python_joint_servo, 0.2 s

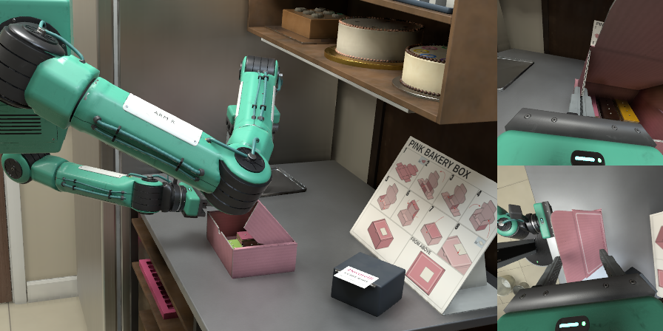R joints 62 15 -66 99 69 -96 -19, 532 48 266, -2 23 -97, 100 8 0, 75. L joints -11 18 -35 109 -69 -45 80, 516 158 103, 98 11 -15, 11 -99 0, 2. Torso joints 835. Base. Camera 175 -1440 794, 22 91 -34, 97 -22 5
right.servo_j([1.082, 0.260, -1.146, 1.734, 1.206, -1.680, -0.336])
right.gripper.move(0.075)
left.servo_j([-0.190, 0.306, -0.603, 1.909, -1.211, -0.778, 1.405])
left.gripper.move(0.002)
torso.move(0.835)
base.move(0.000, 0.000, 0.000)

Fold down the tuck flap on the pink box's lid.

right.servo_j([1.099, 0.223, -1.157, 1.684, 1.224, -1.699, -0.364])
left.servo_j([-0.190, 0.304, -0.603, 1.908, -1.215, -0.779, 1.410])
left.gripper.move(0.000)
base.move(0.000, 0.000, -0.001)
